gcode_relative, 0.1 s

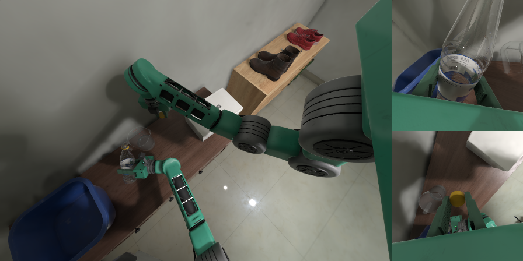R 461 -273 282, 0 0 -100, -98 -20 0, 30. L 581 0 161, 94 31 -12, 14 -71 -69, 60. Base. Camera 218 -53 827, 12 -34 -93, -95 -33 0

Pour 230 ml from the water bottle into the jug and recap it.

T1 G91 G1 X0.1 Y19.3 Z-0.5 A0.0 B0.0 C2.2 S22.3
T2 G91 G1 X-6.1 Y7.6 Z-2.6 A-3.7 B-1.1 C0.7 S56.0
